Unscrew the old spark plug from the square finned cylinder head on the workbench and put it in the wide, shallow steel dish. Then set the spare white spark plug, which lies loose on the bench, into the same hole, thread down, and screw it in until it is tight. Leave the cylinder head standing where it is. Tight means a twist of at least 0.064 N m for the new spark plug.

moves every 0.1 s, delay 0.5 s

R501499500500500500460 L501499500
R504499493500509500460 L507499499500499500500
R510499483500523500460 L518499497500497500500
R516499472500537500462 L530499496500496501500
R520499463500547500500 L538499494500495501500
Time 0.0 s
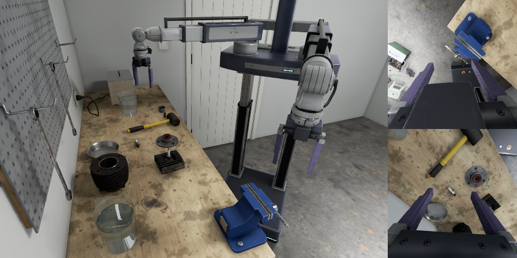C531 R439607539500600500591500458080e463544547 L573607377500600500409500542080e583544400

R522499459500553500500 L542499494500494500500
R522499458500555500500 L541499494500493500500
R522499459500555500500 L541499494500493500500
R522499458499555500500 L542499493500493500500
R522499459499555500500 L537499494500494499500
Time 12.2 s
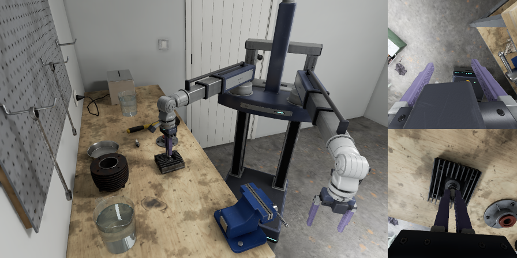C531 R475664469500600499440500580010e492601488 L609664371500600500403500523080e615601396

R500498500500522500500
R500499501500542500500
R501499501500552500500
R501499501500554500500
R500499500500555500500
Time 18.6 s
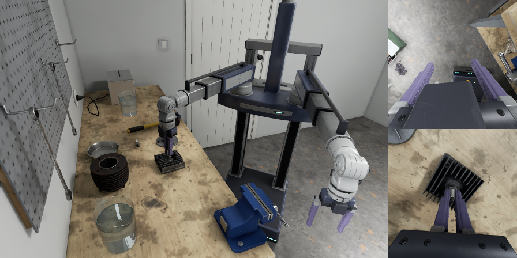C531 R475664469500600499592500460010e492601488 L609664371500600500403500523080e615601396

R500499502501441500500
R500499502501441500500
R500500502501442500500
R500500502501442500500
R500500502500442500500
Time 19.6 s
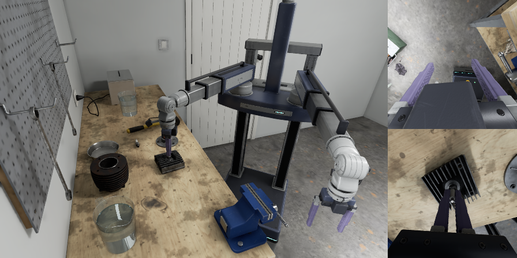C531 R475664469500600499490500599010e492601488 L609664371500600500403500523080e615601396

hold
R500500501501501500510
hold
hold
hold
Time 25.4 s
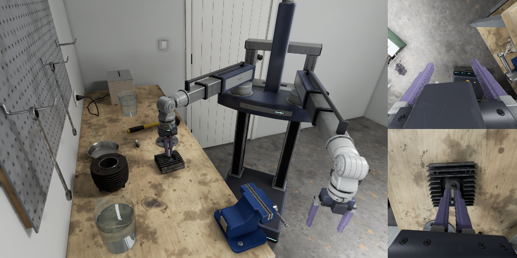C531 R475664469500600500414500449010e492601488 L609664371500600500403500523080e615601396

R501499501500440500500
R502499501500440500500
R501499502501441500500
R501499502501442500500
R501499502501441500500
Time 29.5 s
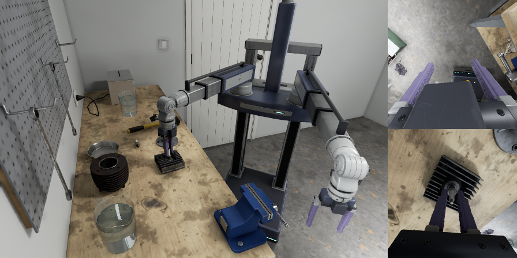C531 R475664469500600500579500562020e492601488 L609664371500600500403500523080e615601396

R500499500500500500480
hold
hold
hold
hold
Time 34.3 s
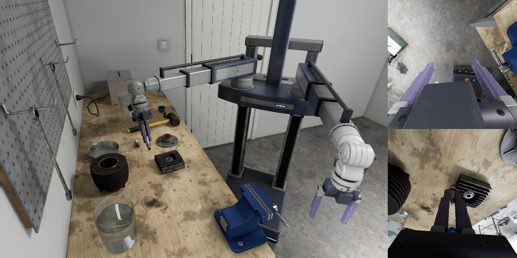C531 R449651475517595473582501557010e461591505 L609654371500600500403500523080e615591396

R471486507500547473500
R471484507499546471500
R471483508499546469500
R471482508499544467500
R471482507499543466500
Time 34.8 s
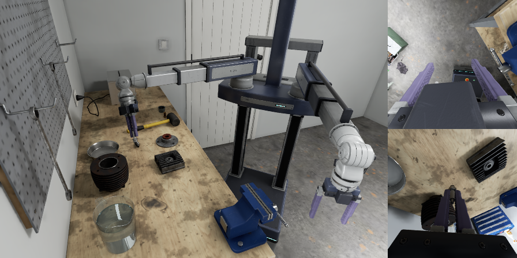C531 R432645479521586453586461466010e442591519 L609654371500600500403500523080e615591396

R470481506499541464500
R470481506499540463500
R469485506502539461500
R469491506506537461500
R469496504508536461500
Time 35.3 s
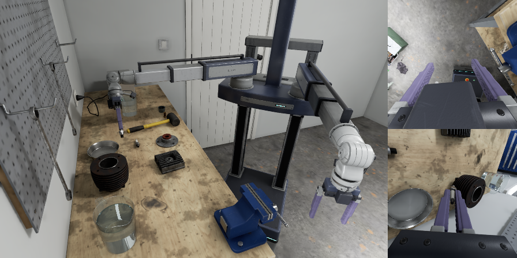C531 R417637482520573435506432427010e428591531 L609654371500600500403500523080e615591396

R470498504509535462500
R474498504507531467500
R480498503506523475500
R490499501503513487500
hold
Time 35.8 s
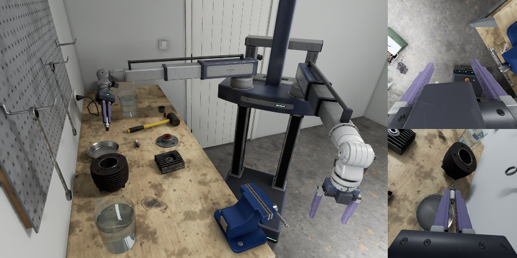C531 R400632485518564426422463449010e414591538 L609654371500600500403500523080e615591396

R501498501500501499500
hold
R501498501500500500500
R501499500
hold
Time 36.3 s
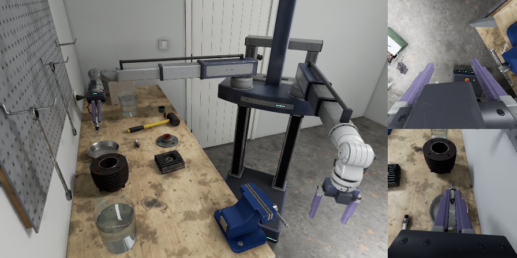C531 R392632486516564425402500479010e406591539 L608654371500600500403500523080e615591396

R501502500e500503499 L501502501e500503500
R501508500e500509500 L501508501e500509500
R501515500e500517500 L501516500e500517500
R501521500e500521499 L501522500e499521500
R501527500e500524498 L501528500e499524500
R501528500e500524497 L501529500e499524500
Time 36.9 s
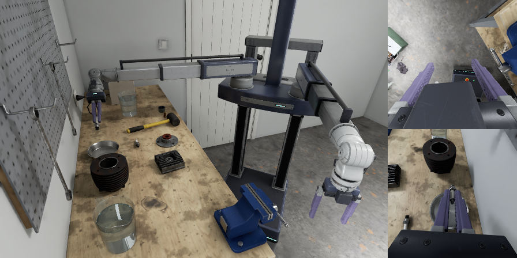C531 R392632486516564425402500479010e406592539 L609655371500600500403500523080e615592396

R501527500e500523498 L501529500e499523500
R501526501e500523499 L501530500e499523500
R501524501e499523500 L501528500e499523500
R501525501e499523500 L501529500e499523500
R500525500e499523499 L500529500e499523500
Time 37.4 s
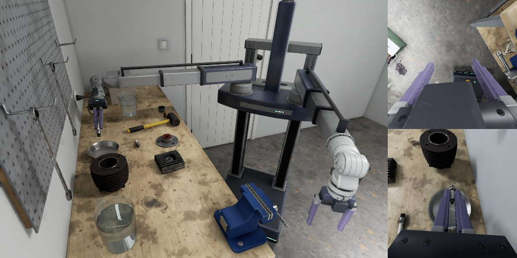C531 R392644486516565426402500479010e406602539 L609665371500600500403500523080e615602396

R500524500e499523499 L500528501e499523500
R501524500e500523500 L501528501e499523501
R501524500e500523500 L501529500e500523500
R501523500e500523500 L501527500e500523500
R501518500e499523502 L501522500e500523500
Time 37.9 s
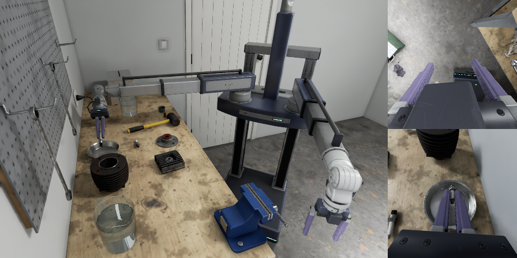C531 R392657486516566426402500479010e406615539 L609678371500600500403500523080e615615396

R501510501e499515502 L501514500e500515500
R501503501
hold
hold
hold
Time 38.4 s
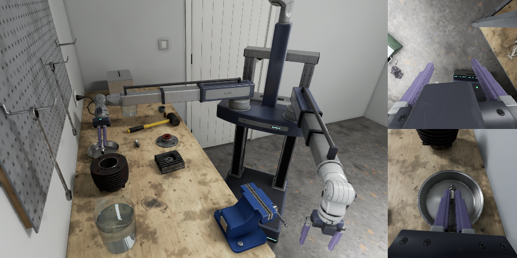C531 R392668486516565425402500479010e406627539 L609690371500600500403500523080e615627396

R501499500500500500522
hold
hold
hold
hold
hold
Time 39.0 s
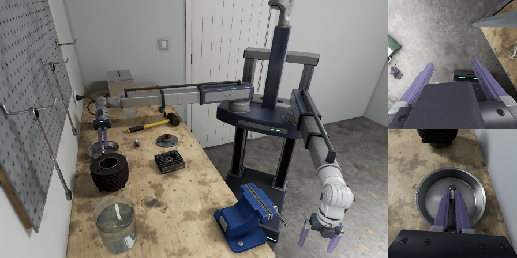C531 R392669486516564425402500479010e406629539 L609692371500600500403500523080e615629396

hold
hold
hold
hold
hold
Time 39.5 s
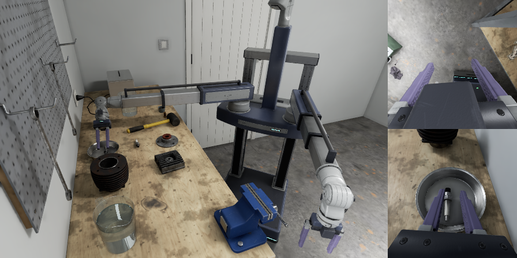C531 R392669486516564425402500479032e406629539 L609692371500600500403500523080e615629396

R501499500
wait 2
R501497500 L500497501
R501491500e499492499 L500492501e499492501
R501483500e499485499 L501483500e499485500
R501477500e499479500 L501478500e500479500
R501478500e499479500 L501478500e500479500
R500485500e499486500 L501485500e500486500
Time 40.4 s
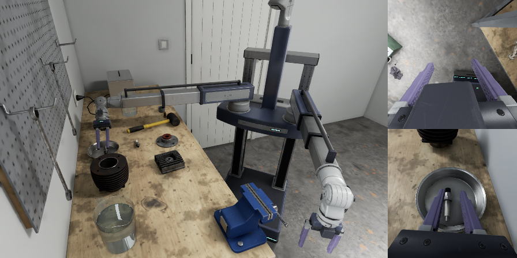C531 R392669486516564425402500479032e406629539 L609691371500600500403500523080e615629396

hold
hold
hold
hold
R515500511501498500503
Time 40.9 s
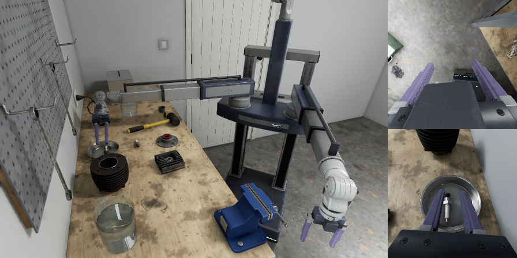C531 R392660486516564425402500479032e406620539 L609683371500600500403500523080e615620396

R531502523502497501500
R545503533503496501500
R552504538504495501500
R554505540504495501503
R553505540504495501500
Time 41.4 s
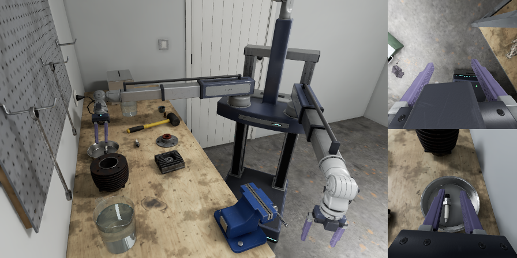C531 R393661487517564425402500478032e408620540 L609683371500600500403500523080e615620396

R545503534503496501500
R534502524502497500500
R518501513502498500500
R506500505
hold
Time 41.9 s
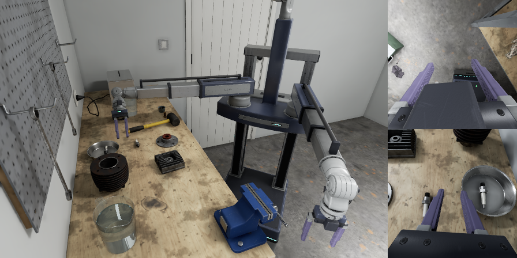C531 R419664506521569431404500471035e430620554 L609683371500600500403500523080e615620396

hold
hold
R501501500 L500501500
R501508500e500509499 L500508500e499509500
R501516500e500517499 L500517501e499517501
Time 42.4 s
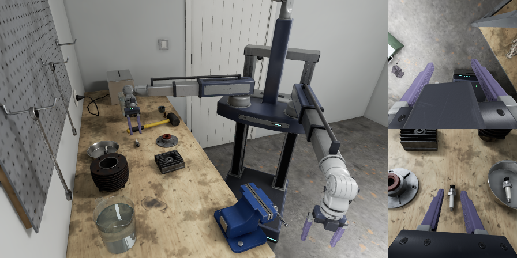C531 R428664513523571433405500468035e438620559 L609683371500600500403500523080e615620396

R500523500e500522499 L501524500e500522501
R500525500e500524499 L501526500e500524500
R500523500e500523500 L501524500e500523500
R501516500e500518501 L500517500e499518500
Re500508500 L500507500
hold
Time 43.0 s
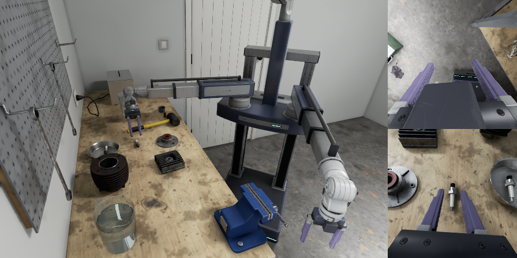C531 R428669513523571433405500468035e438626559 L609687371500600500403500523080e615626396

hold
hold
R500499500500500500465
R500499499
R499499498
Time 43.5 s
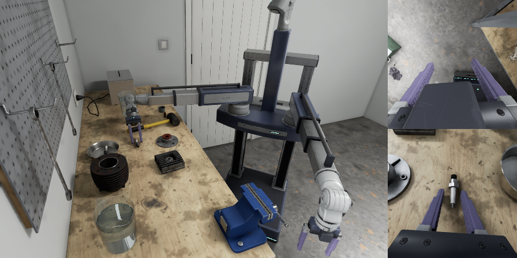C531 R428678513523571433405500468035e438633559 L609696371500600500403500523080e615633396

hold
hold
hold
hold
hold
hold
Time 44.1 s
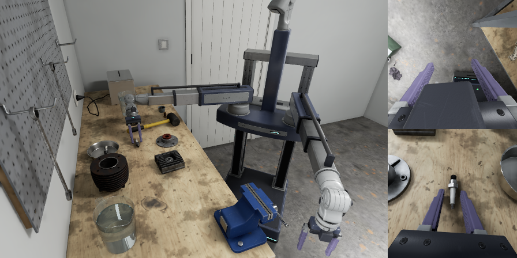C531 R427678512523571433405500468024e438633558 L609696371500600500403500523080e615633396

R501495500e500496501 L501495500e500496500
R501487500e500489501 L501488500e500489500
R500478500e499482501 L501479500e500482500
R500472501e499477502 L501473501e499477500
R501468501e499476504 L500468501e499476500
R501470500e499477502 L500469500e499477500
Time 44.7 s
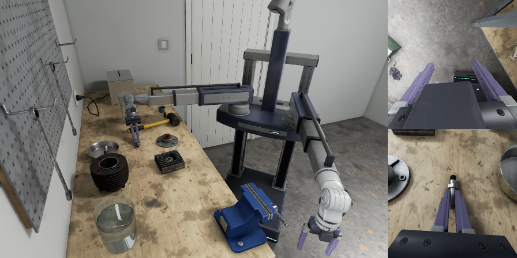C531 R427678512523571433405500468010e438633558 L609696371500600500403500523080e615633396

R501471500e499477501 L500469500e499477500
R500473500e500477500 L501470500e500477500
R500474500e500477500 L501471500e500477500
R501477500e501477498 L501475500e500477500
R501484500e501483498 L501482500e499483500
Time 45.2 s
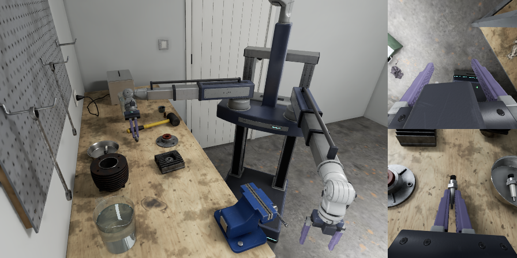C531 R427666513523569432405500468010e438621559 L609685371500600500403500523080e615621396

hold
hold
hold
hold
hold
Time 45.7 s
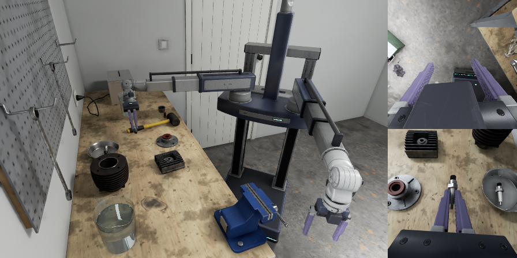C531 R427655513523571433405500468010e438610559 L609673371500600500403500523080e615610396

R506499493496492511500
R513499484493483523500
R519499476491476534500
R523499472491471540500
R525499470492469543500
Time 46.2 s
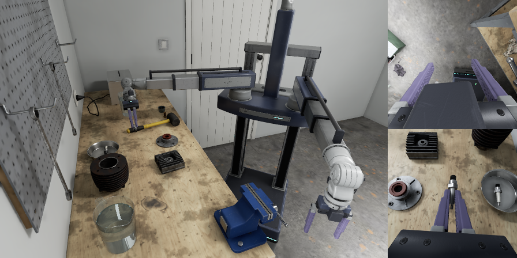C531 R427654513523571433405500468010e438610558 L609672371500600500403500523080e615610396

R527498470493468544500
R529498469495467544500
R531499469497466544500
R533499469499465543500
R535499469500465543500
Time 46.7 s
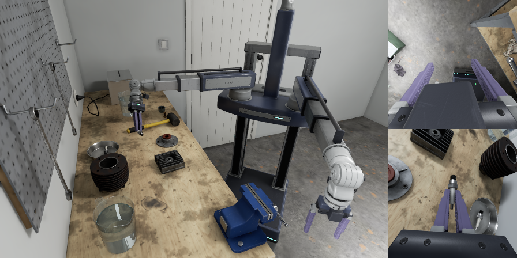C531 R436654501510571430443447437010e454610550 L609672371500600500403500523080e615610396

R537499470501465543500
R539499471502465542500
R540499473503464542500
R540499475504465540500
R534499480504470533500
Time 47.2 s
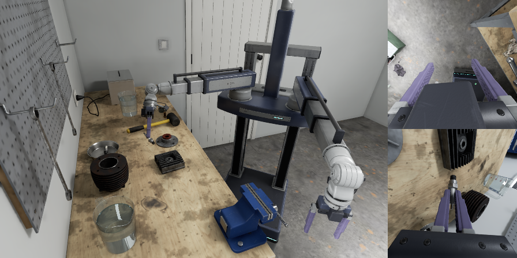C531 R451654486499571430526432431010e472610541 L609672371500600500403500523080e615610396

R526499485503477525500
R514498492501487514500
hold
hold
R500500501500500500500
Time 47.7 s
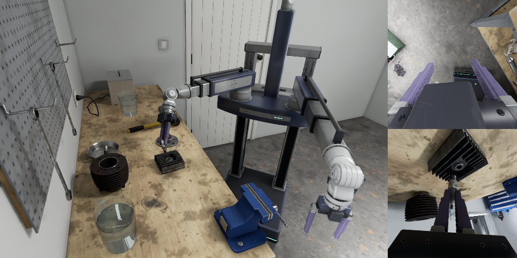C531 R471654472490571430593482469010e495610530 L609672371500600500403500523080e615610396

hold
hold
R499499500
hold
hold
hold
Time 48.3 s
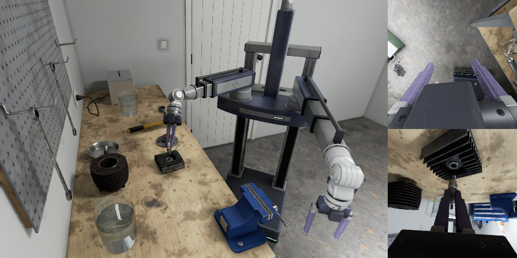C531 R476654469489571430599500485010e503610528 L609672371500600500403500523080e615610396

L500500500
R500504501e501506501 L500505500e499506500
R500512501e500513500 L500512500e499513500
R500518501e500519500 L500518501e499519500
R500519500e500520500 L500519501e499520501
R501514500e501515500 L500514500e500515500
hold
